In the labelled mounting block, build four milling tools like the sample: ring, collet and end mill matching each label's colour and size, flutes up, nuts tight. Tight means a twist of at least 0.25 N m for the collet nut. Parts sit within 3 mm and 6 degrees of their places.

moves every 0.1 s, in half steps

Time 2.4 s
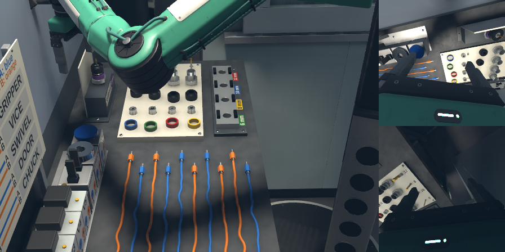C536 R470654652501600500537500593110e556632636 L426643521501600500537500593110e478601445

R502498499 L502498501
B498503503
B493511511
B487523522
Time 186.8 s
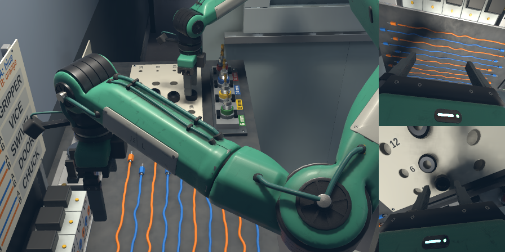C536 R498691565500600500526500597053e571609615 L463643401501600500501500600110e538601349

hold
hold
R502520501
R502542501
R502540499
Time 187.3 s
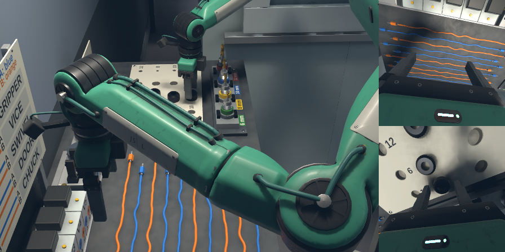C536 R498696565500600500526500597053e572611613 L463643401501600500501500600110e538601349

R502524499500500500472
R502510499
hold
hold
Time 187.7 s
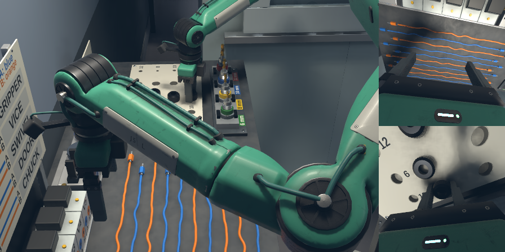C536 R498699565500600500526500597036e571612612 L463643401501600500501500600110e538601349

R502498499
R502490499
R502480499501492502500
R503466497501454502500
R507456494500414500500
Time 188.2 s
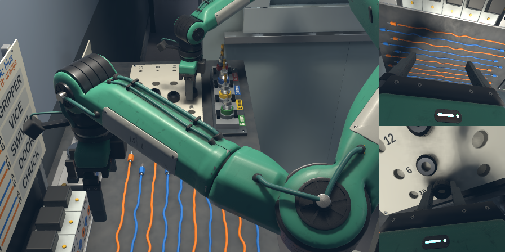C536 R498695565500600500512500599036e571610614 L463643401501600500501500600110e538601349

R513450486502394499500
R523452479502388499500
R531460470500388500500e486466517
R533466463500388500500e485470513
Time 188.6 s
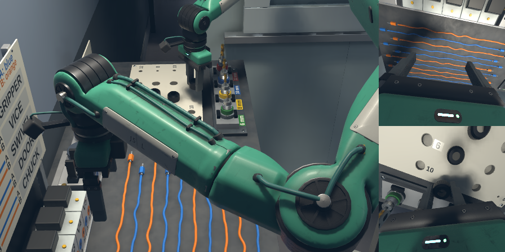C536 R502686560499600500437499578036e569602618 L463643401501600500501500600110e538601349

R536472460500390500500
R538474458500390500500
R538476460502388499500
R538476460502388499500
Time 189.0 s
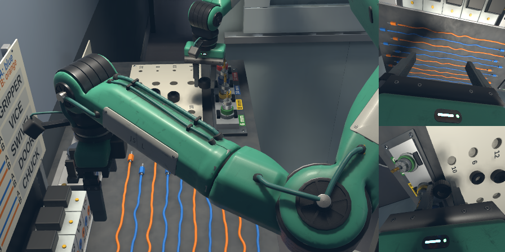C536 R509681552499600500400499507036e567598620 L463643401501600500501500600110e538601349

R538476460500390500500
R538476460500390500500
R536476460500388500500
R536478460500388500500
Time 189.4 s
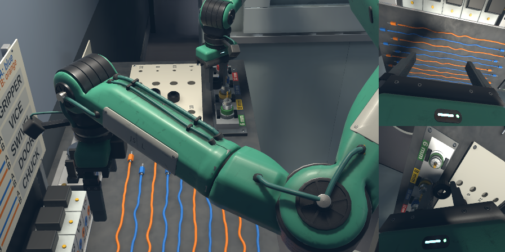C536 R517676544499600500427499432036e564595620 L463643401501600500501500600110e538601349

R533482463500390500500
R529486471500390500500
R521492479500388500500e471482494
R514498485500396500500
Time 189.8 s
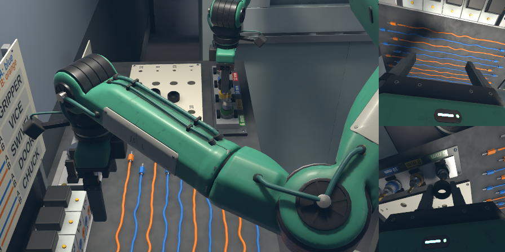C536 R522673537500600500500500400036e559593619 L463643401501600500501500600110e538601349

R508500491500436500500
R505500496500476500500
hold
R502498501500500500500
hold
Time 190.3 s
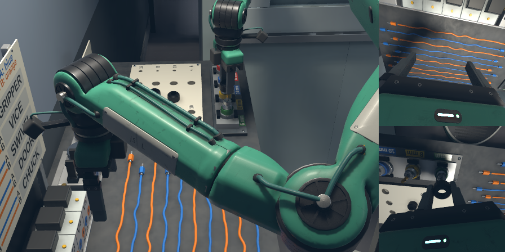C536 R523674536500600499528499404036e558592619 L463643401501600500501500600110e538601349

R502500499
R506514500
R509530502
R508544500
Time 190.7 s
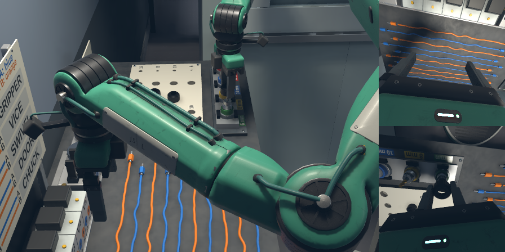C536 R524678537500600499528499404036e558593618 L463643401501600500501500600110e538601349

R504548499
R502538499
R502522501
R502512499
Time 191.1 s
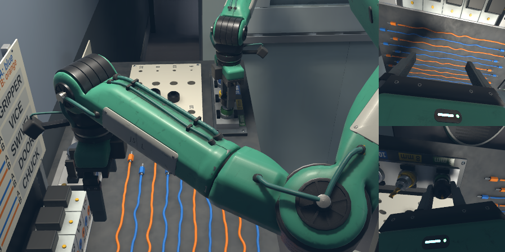C536 R524686537500600499528499404036e558596617 L463643401501600500501500600110e538601349

R502508499
R502504499
hold
hold
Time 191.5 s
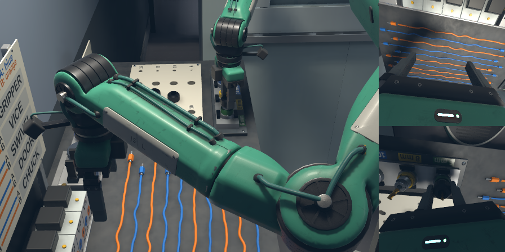C536 R524686537500600500528500404036e558597616 L463643401501600500501500600110e538601349

R502502499500546500500
R502502499498592501500
R502502499498612501500
R502502499498614501500
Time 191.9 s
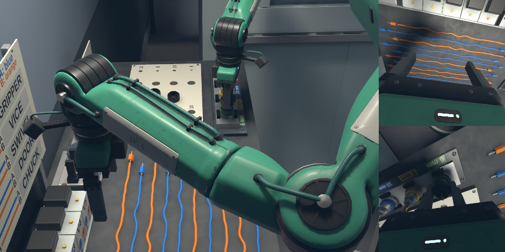C536 R524686536500600500467500406036e561600616 L463643401501600500501500600110e538601349

R502502499499616498500
R501502502499616498500
R502502501500614500500
R502502501500614500500
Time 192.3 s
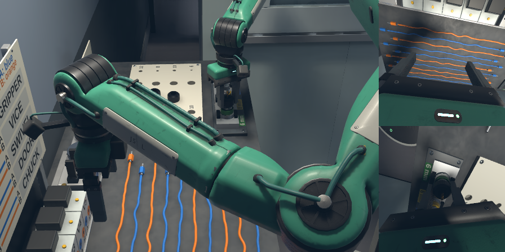C536 R524686536500600500408500461036e566605615 L463643401501600500501500600110e538601349

R502502501500614500500
R502502501499616498500
R503502503499616498500
R505502503500616500500
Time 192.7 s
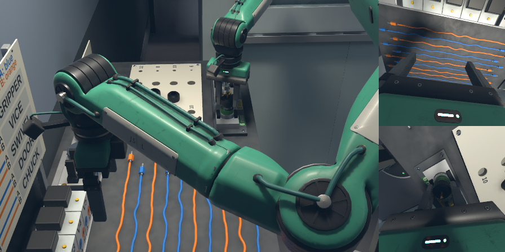C536 R524686536500600499409500542036e572611613 L463643401501600500501500600110e538601349

R505502503500616500500e526526488
R504502501499616498500
R504502501499616498500
R504502501499614498500
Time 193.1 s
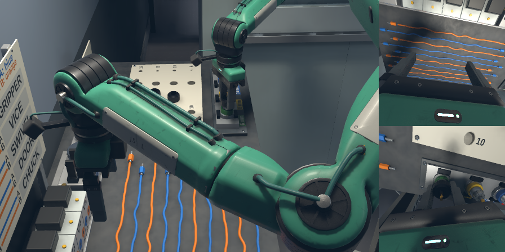C536 R523686536499600500471500596036e578617611 L463643401501600500501500600110e538601349

R506502500498614499500
R506502500498614499500
R506502500499616498500
R506502498499614498500
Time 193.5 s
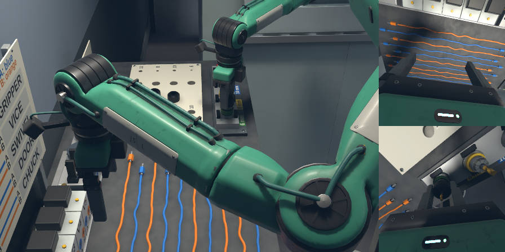C536 R524686537499600500551500586036e586625605 L463643401501600500501500600110e538601349

R506502498498614499500
R506502498498616499500e541542455
R504502499498616499500
R504502499498606499500
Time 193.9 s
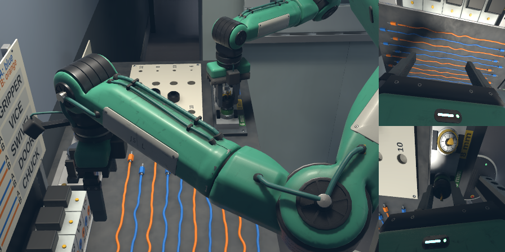C536 R524687537500600500598500521036e595634596 L463643401501600500501500600110e538601349

R504502499498568501500
R504502499500526500500
hold
hold
R502498501500500500500
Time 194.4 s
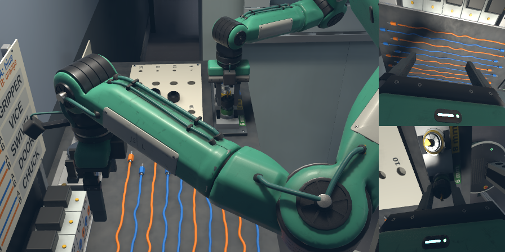C536 R524687537500600500600500501036e599637591 L463643401501600500501500600110e538601349

hold
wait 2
R502498499500500500511
hold
R502500499500498500500
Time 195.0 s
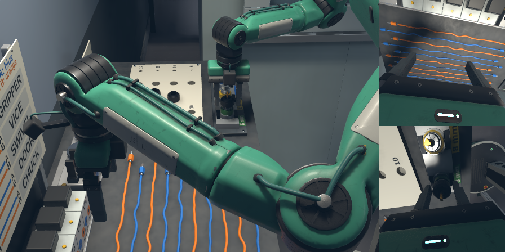C536 R524686537500600500600500501047e599637591 L463643401501600500501500600110e538601349

R502500499500464500500
R502500499500422500500
R502500499500396500500
R502500501500390500500
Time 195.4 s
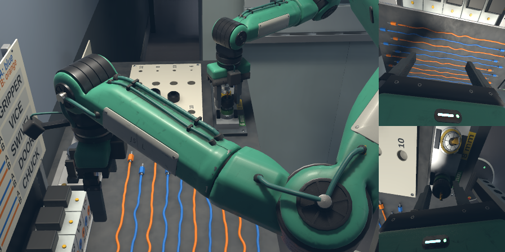C536 R524687536500600500589500546047e594632598 L463643401501600500501500600110e538601349

R502500501500390500500
R502498499500390500500
R502498499500390500500e454458536
R502498499500392500500
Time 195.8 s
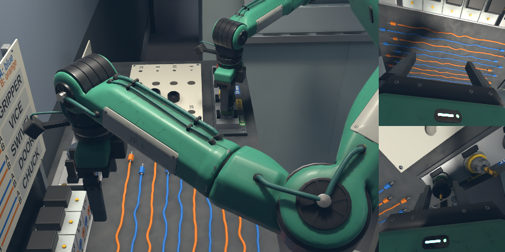C536 R524687536500600500528500596047e585624606 L463643401501600500501500600110e538601349

R502498501500390500500
R502498499500390500500
R502498499500390500500
R504498499500390500500
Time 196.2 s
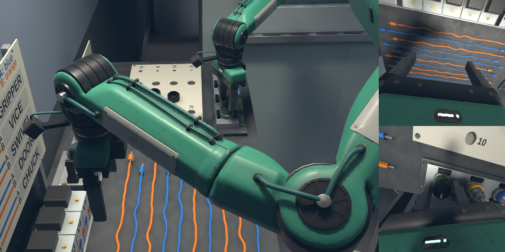C536 R524687536500600500450500587047e577616611 L463643401501600500501500600110e538601349

R502498499500390500500
R502498499500390500500
R502498499500390500500
R502498499500390500500
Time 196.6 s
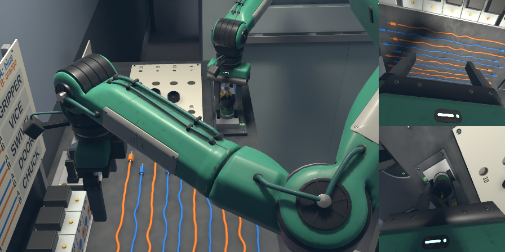C536 R524687536500600500403500524047e571610614 L463643401501600500501500600110e538601349

R502500501500390500500
R502500501501390502500
R500498500501390502500
R501496498500390500500
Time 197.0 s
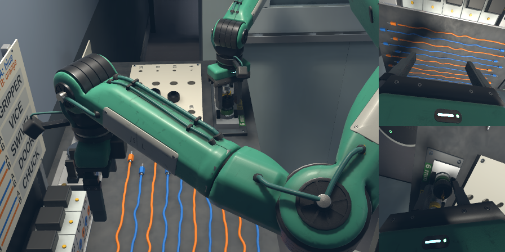C536 R524687536500600500416500446047e566605615 L463643401501600500501500600110e538601349

R502498499500390500500
R502498499500390500500
R502498499501392502500
R502498499501390502500
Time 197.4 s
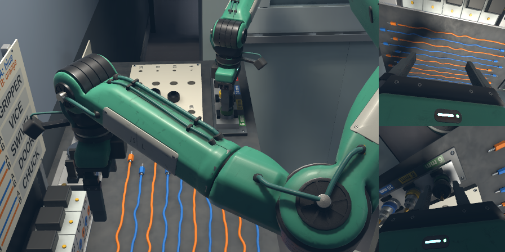C536 R524687536500600500481500402047e561601616 L463643401501600500501500600110e538601349

R502498499500390500500e469472501
R501498502500394500500
R500498500500426500500
R502500499500470500500
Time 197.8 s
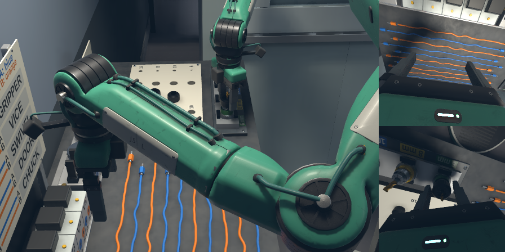C536 R524687536500600500549500413047e556596616 L463643401501600500501500600110e538601349

hold
R504498501
R502498501500500500478
hold
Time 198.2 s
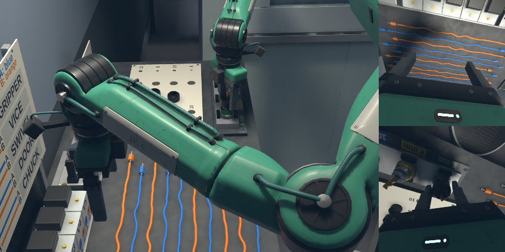C536 R524687536500600500552500414036e556595616 L463643401501600500501500600110e538601349

hold
hold
R502500499500504500500
R502500499500538500500
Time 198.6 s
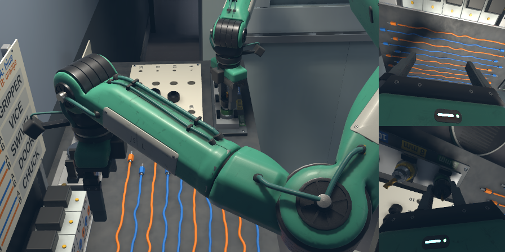C536 R524687536500600500551500414036e556595616 L463643401501600500501500600110e538601349

R502500499500582500500
R502500499500608500500
R502500499500614500500
R502500499500614500500
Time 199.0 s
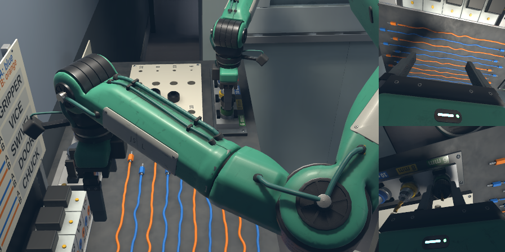C536 R524687536500600500485500401036e560600616 L463643401501600500501500600110e538601349

R502500499500614500500
R502500499499614498500
R502500499499616498500
R502500499500614500500
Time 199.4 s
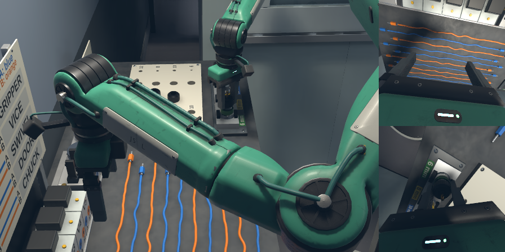C536 R524687536500600500416500446036e566605615 L463643401501600500501500600110e538601349

R504500499500612500500
R504500499498612499500
R504500499498614499500
R504500499498614499500
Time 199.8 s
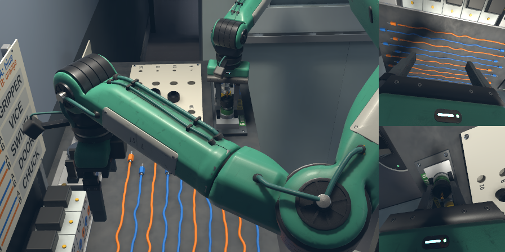C536 R524687536500600500403500525036e572611614 L463643401501600500501500600110e538601349

R504500499498614499500e523526487
R504500499499614498500
R503500497499614498500
R503500497498614501500
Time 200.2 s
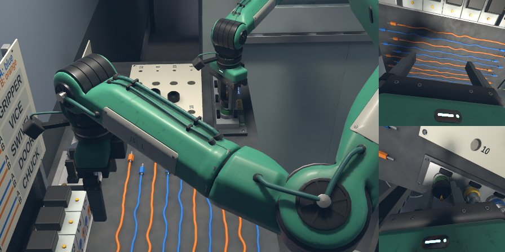C536 R524687536500600500453500588036e577617611 L463643401501600500501500600110e538601349

R503500497498614501500
R503500497498614501500
R503500497498614501500
R503500497496614501500e537536470
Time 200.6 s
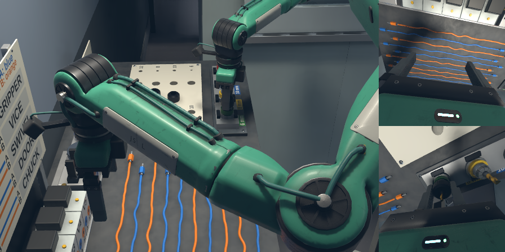C536 R524687536500600501534499594036e585625605 L463643401501600500501500600110e538601349

R503500497496614501500
R503500497498612501500
R501500498498614501500
R501500498498614501500
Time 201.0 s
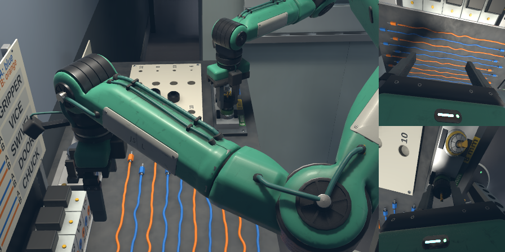C536 R524687537500600500593500538036e594633597 L463643401501600500501500600110e538601349

R501500498498612501500
R501500498498576501500e528528454
R501500498498532501500
hold
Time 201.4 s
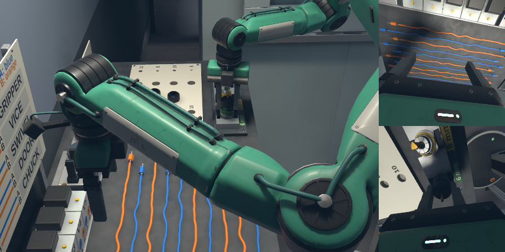C536 R524687536500600500599500483036e601639588 L463643401501600500501500600110e538601349

hold
R501500498500500500511
hold
R501498498501496502500
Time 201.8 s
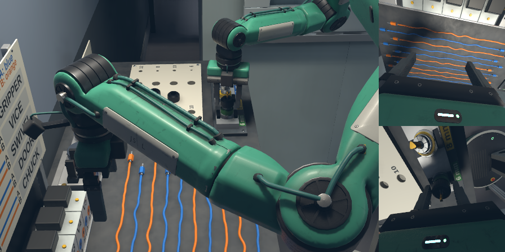C536 R524687536501600500599499483047e601639588 L463643401501600500501500600110e538601349

R502498499499462502500
R502498501500418500500
R501498502500392500500
R501498502500388500500e448454559
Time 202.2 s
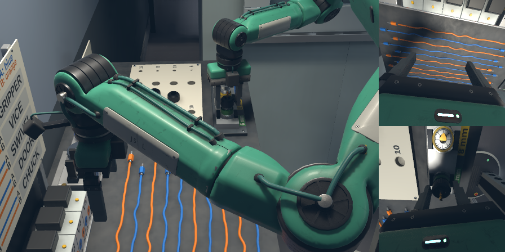C536 R524687536500600500595500532047e595634596 L463643401501600500501500600110e538601349

R502498499500388500500
R502498499500388500500
R502498499500388500500
R502498501500388500500
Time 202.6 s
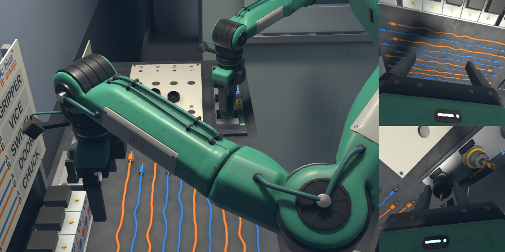C536 R524687536500600500541500591047e586625605 L463643401501600500501500600110e538601349

R502498499500386500500
R502498499500386500500
R502498499500388500500
R502498501500386500500
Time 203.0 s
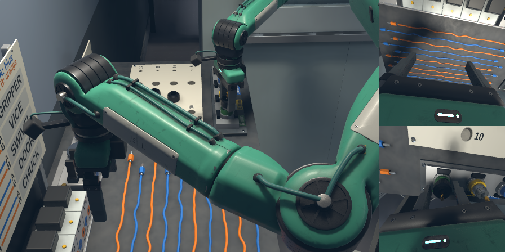C536 R524687536500600500460500592047e578617610 L463643401501600500501500600110e538601349

R502498501500386500500
R502498499500386500500
R502498499500388500500
R502500499500388500500
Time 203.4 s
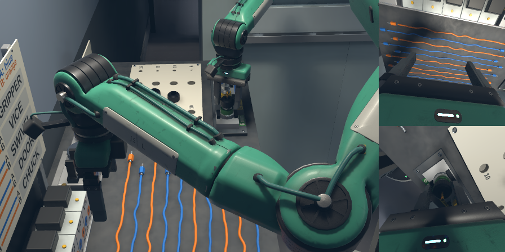C536 R524687536500600500405500532047e572611613 L463643401501600500501500600110e538601349

R502500499500388500500
R502498501501386502500
R502498501501386502500
R502498499500388500500e466470506
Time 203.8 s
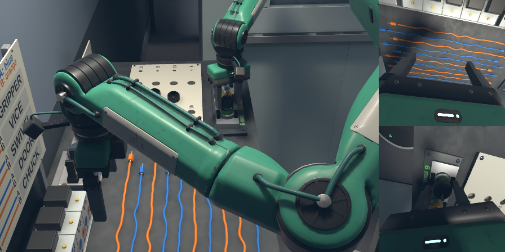C536 R524687536500600500413500452047e566606615 L463643401501600500501500600110e538601349

R502498499500388500500
R502498499500386500500
R502498499500386500500
R502498499501388502500
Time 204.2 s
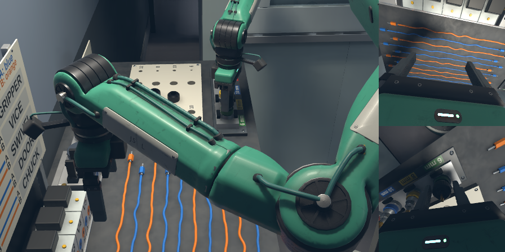C536 R524687536500600500477500403047e560600616 L463643401501600500501500600110e538601349

R502498501501388502500
R502498501500390500500
R502498499500424500500
R502498499500468500500
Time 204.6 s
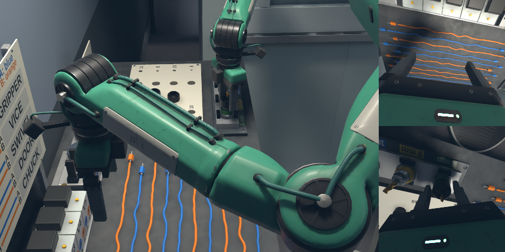C536 R524687536500600500548500412047e556596616 L463643401501600500501500600110e538601349

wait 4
R502500501
hold
hold
hold
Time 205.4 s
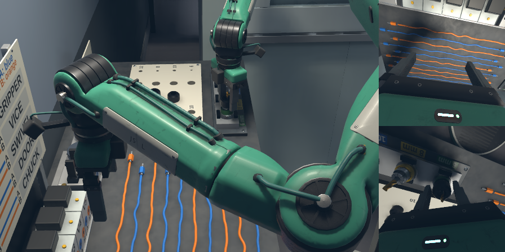C536 R524687536500600500549500413047e556596616 L463643401501600500501500600110e538601349

R502498499500500500478
hold
hold
hold
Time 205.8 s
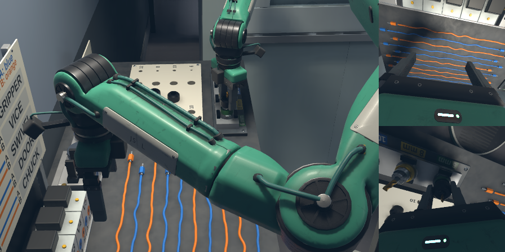C536 R524687536500600500549500413037e556596616 L463643401501600500501500600110e538601349

R502498499500516500500
R502498499500560500500
R502500499500596500500
R502500499500612500500
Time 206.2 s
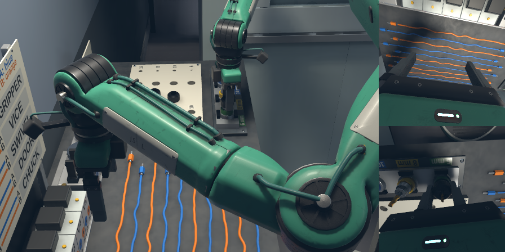C536 R524687536500600500503500400037e558598616 L463643401501600500501500600110e538601349

R502500499500614500500
R502500499500614500500
R502500499500614500500
R502500501500614500500
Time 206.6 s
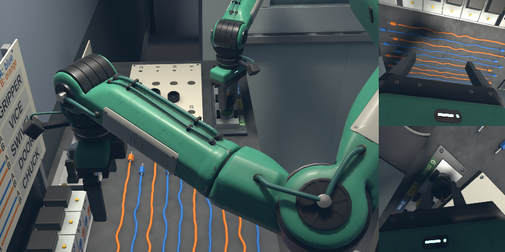C536 R524687536500600500428500431037e564603615 L463643401501600500501500600110e538601349

R502500501499614498500
R502500501499614498500
R502500501500614500500e519522492
R504500501500614500500
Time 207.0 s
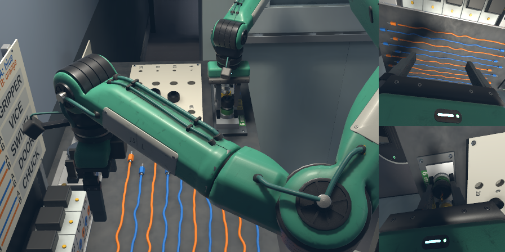C536 R524687536499600499400499507037e569608614 L463643401501600500501500600110e538601349

R504500501499614498500
R504500501499614498500
R504500501499614498500
R504500499499614498500
